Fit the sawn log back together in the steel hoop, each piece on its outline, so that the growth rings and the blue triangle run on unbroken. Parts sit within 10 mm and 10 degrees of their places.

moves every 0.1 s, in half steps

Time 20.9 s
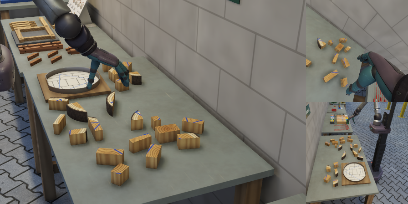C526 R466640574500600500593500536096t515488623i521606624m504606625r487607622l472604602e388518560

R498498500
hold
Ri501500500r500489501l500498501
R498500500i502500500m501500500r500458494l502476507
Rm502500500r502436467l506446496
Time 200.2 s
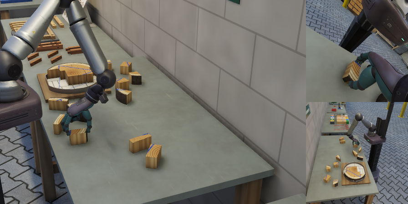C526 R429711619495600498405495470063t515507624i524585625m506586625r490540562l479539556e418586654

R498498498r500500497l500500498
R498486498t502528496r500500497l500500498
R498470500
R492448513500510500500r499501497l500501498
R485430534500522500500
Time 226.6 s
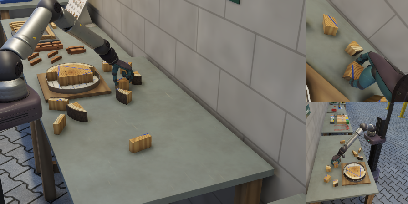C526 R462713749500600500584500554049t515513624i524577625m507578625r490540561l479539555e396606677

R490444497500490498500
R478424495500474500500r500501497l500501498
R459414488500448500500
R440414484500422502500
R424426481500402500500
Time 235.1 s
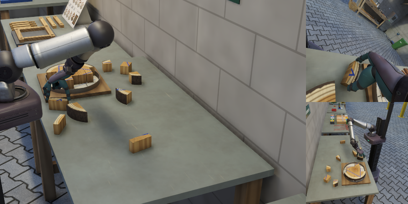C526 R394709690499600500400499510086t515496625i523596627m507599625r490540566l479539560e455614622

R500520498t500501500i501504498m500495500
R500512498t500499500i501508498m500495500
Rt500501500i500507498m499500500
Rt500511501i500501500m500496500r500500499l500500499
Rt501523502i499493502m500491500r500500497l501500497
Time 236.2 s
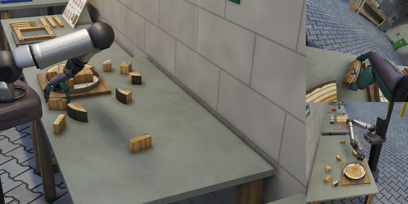C526 R394711690499600500400499510082t515500625i524598627m506596625r490540560l479540554e455615623

R498470498
R500446498i499492502r500501498l500501498
R500428500500502500500
R507416511500508500500
R514414532500514500500r499501499l500501499
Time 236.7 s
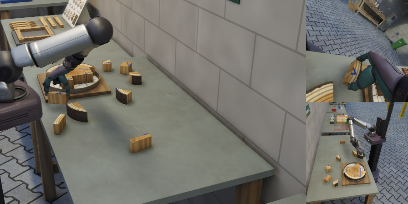C526 R394702691499600500401499511082t515500625i523599627m506596625r490541558l479541552e454609620

R529424569500530500500
R544442605500544500500
R555462633500554502500r500501499
R563480648500560500500e482506560
R564490654500564500500
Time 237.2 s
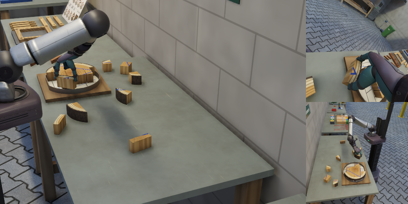C526 R403691711499600500408499538082t515500625i523598627m506596625r490542556l478541551e451605625

R565496656500564500500
R565498656502566500500
R565498656502566498500
R565498656502566498500
R566498654502564498500
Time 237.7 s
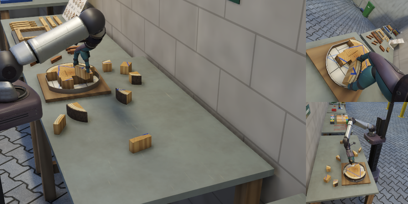C526 R416691742499600500433499574082t515500625i523598627m506596625r490542556l478541551e444607642

R559498641502558498500
R552496624502552498500
R538496592502540498500
R526496562502528498500
R515498534
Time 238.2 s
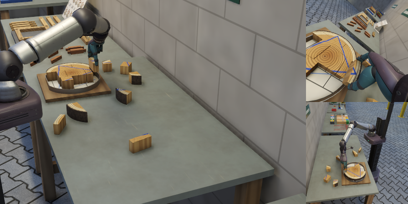C526 R425691765499600500460499592082t515500625i523598627m506596625r490542556l478541551e434611657

R508498515
hold
hold
hold
R498508498
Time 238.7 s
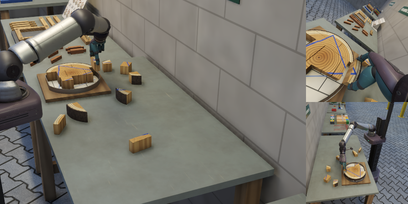C526 R426691767499600501463499593082t515500625i523598627m506596625r490542556l478541551e433612658

R498520500
R498530500
R498532500
R494528501
R488522500
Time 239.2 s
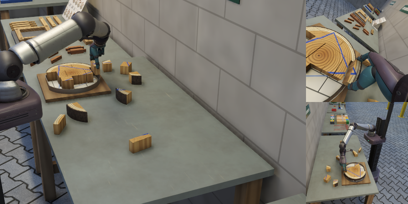C526 R426697768499600501463499593082t515500625i523598627m506596625r490542556l478541551e433615659

R486516498502502500500
R488512496504502501500
R495514493508500503500
R499518490514500504500
R502522488517500506500
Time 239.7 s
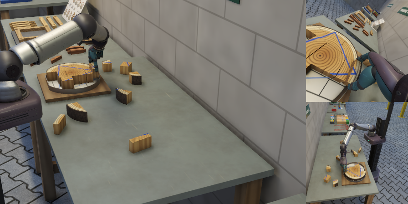C526 R424700768498600505464494593082t515500625i523598627m506596625r490542556l478541551e434617659

R504522488519500507500
R503520490515500506500
R501516494511500506500t500519501i500494502m500488500
R501512496508500503500t500506500i500498500m500496500
R499508496t500499500i500501500m500501500
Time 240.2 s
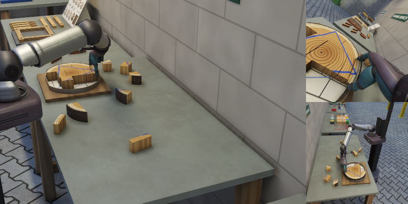C526 R425704767494599514464485592083t515499625i524598626m506596625r490542556l478541551e440622654

Rt500498500i500502499m500502500
Ri500502500m500502500
R501498496502500502500
R500498498504500503500i500499500
R497496504i500496501
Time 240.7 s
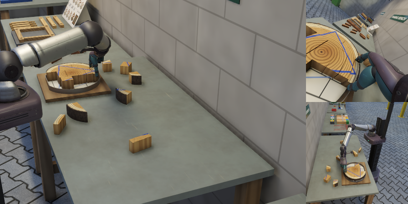C526 R425705767494599516464483592086t515497625i524599626m506598625r490542556l478541551e440623654

R494494511i500496501m500501500
R492494513
R492496511
hold
hold
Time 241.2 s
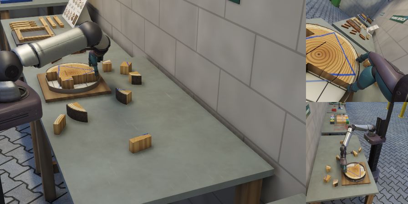C526 R424704769493598516464483592087t514495624i524596627m506599625r490542556l478541551e439624655

hold
hold
hold
R500482500491500495500t501503501
R498468502481500491500
R497458504475500489500
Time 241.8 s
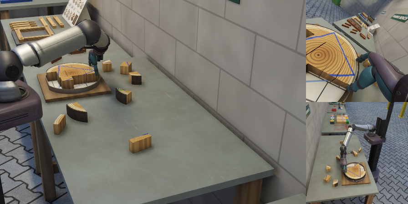C526 R424703770495599512464487592087t515495625i524596627m506599625r490542556l478541551e437621657

R498458502473500488500t500504501
R500468500t500498500i500501500m500503500r500499502l500499501
Rt500496499i500503499r500497503l500499504
Rt500495499i500504499m500502500r500499506l500499503
R501496496498500500500i500503499r500499504l501499506
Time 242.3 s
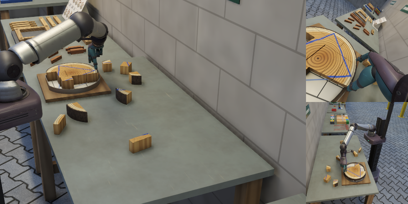C526 R424697770500600501463499593089t515495625i523597627m506601625r490540560l478540554e431616662

Rr500500503l501499504
Rt500499500r500500502l501499504
R498498498i500503499r500500502l500500502
Rr500500502 B500501500
Rr500500502l500500501 B502505499
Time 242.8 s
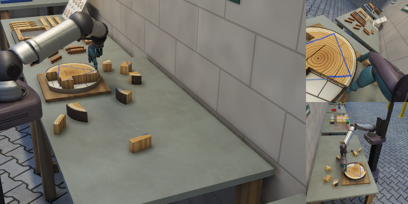C526 R424697770500600500463500593092t515492624i523597627m506601625r490540564l478539559e430616662

Rr500500502 B504512498
B506522497
B508531495
B510539494
B512546493
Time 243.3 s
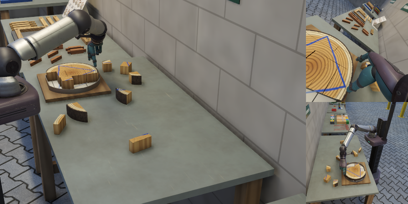C526 R421697779500600500464500593092t515492624i523597627m506601625r490540566l478539560e426616673

B514552492
B516557491
B517560490
B517563490
B517564490
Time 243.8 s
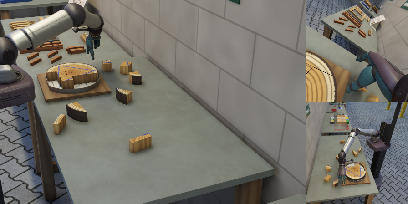C526 R414698809500600500468500595092t515492624i523597627m506601625r490540566l478539560e416616701

B518565490
B518563490
B517561490
B515557490
B514552491
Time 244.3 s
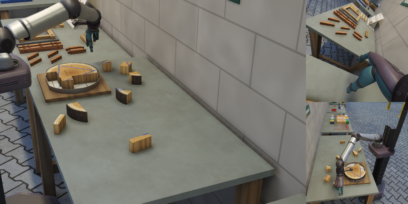C526 R409698839500600500472500596092t515492624i523598627m506601625r490540566l478539560e406616731

B512546493
B511540494
B509532495
B506523496
B503514498
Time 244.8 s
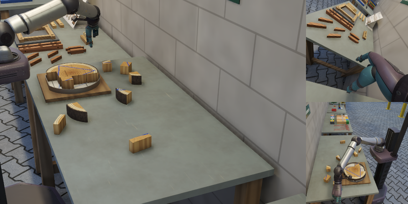C526 R406698857500600500474500596092t515492624i523598627m506601625r490540566l478539560e401616749

B501506499
hold
hold
hold
hold
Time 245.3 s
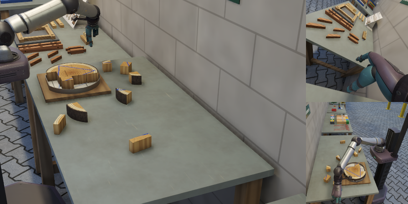C526 R406697858500600500474500597092t515492624i523598627m506601625r490540566l478539560e401616750

hold
hold
hold
R510498487500502500500t500505500i500496499m500495500
R526500473500506500500
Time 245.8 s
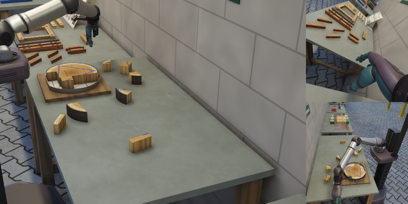C526 R406698858500600500474500597087t515495625i523596627m506599625r490540566l478539560e401616750

R554502447500514500500i500498499
R579504424502520500500t500503500i501499499m500496500
R600504405502524500500t500506501
R609506396502526500500t500502500
R614506390500528500500t500508501i500497501m500496500r500500499l500500499
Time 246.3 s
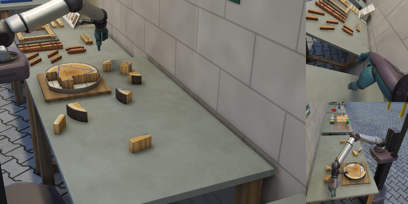C526 R423699842500600501488499599077t515501625i524593625m506594625r490540566l478539560e408611739

R616508389500528500500t500497499i499500500m500499500r500501500l501500500
R616506389500528500500t500498500i500501500m500501500
R616506389500528500500t500496499m500502500r500500501
R616506389500528500500
R616506391500528500500
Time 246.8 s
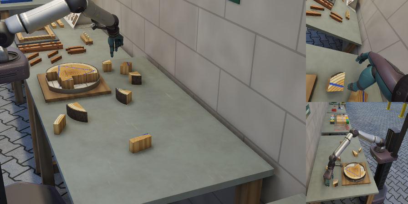C526 R446700821500600501507499600079t515500624i524594626m506594625r490540566l479539560e414608723

R605506399500526500500
R591504413500522500500
R568504435500516500500
R547502454500512500500
R526500473
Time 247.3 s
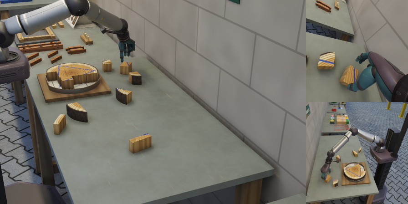C526 R461701807500600501520499598079t515499624i524594626m506594625r490540566l479539560e418608712

hold
hold
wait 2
R500508498
R500518500
R500532500
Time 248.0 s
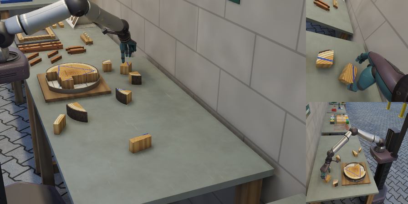C526 R462702806500600501521499598079t515499624i524594626m506594625r490540566l479539560e418609712

R500542500t500506500i500496500m500495500
R500544500
R500542500t500506500i500496500m500495500
R498532500t500505500i500496500m500495500
R498522498t500505500i500496500m500495500
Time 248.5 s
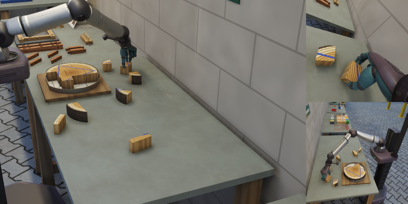C526 R463711806500600501521499598068t515506624i524589626m506588625r490540566l479539560e419614713

Rt499500500i500496500m500495500
Rt500499500i500496500m500500499
Ri500496500
Rt500501500i500501500m500499500
Rt500512500i499497500m500495500r500500499l500500499
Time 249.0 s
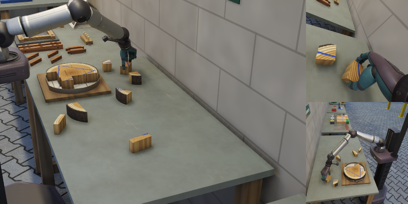C526 R463712806500600501521499598065t515505624i524586626m506586625r490540566l479539560e420615713

Rt501522499i499492500m500490499r500500497l500500497
Rt502528497i499487499m500487498
Ri499487499r500500497
Rt501527496i499485498m500485497r500500497l501500498
R498486498l501500498
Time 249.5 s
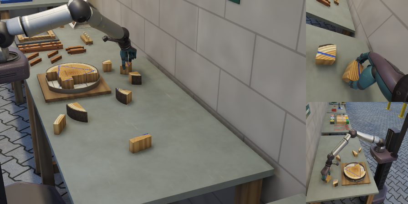C526 R463712806500600501521499598061t515508624i524585625m506585625r490540562l479539556e420615713

R497468495502498498500i499486499r500500497l501501498
R489444488502488498500r500500497l500500498e500478472
R479426473500476500500e503476450
R459414448500450500500r500501497l500500498e507480422
R440412421500426500500
